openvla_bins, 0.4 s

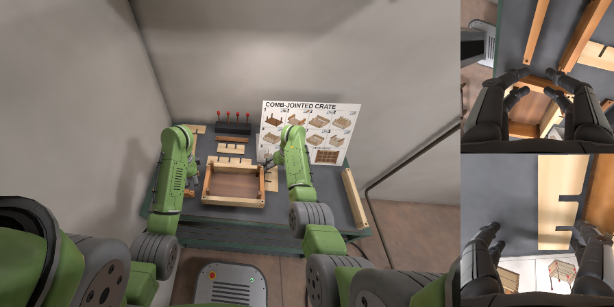R 232 83 885, 0 58 81, -99 -9 6, 121, tips 18 -68 147, 18 68 147, -18 68 147, -18 -68 147. L -156 102 752, 0 57 82, -21 -80 56, 24, tips 19 20 147, 18 -20 147, -18 -21 146, -18 20 146. Base. Head 6 54. Camera 799, 0 -58 -81

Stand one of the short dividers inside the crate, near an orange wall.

131 129 130 128 128 128 243 128 128 128 128 128 128 128 128 128 128 128 128 128 128 128 128 128 128 49 128 128 128 128 128 128 128 128 128 128 128 128 128 128 128 128 128
